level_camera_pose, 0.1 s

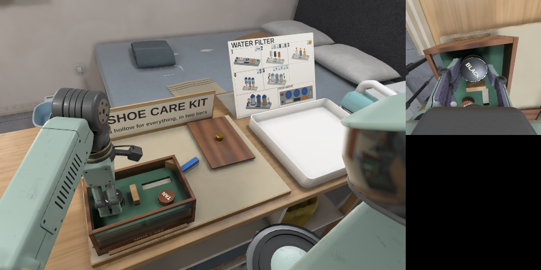R -181 501 348, 1 100 1, -28 -1 96, 54. Base. Camera 1458, 4 65 76, 100 -6 0
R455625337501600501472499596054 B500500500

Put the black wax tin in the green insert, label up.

R455626337502600501472500596048
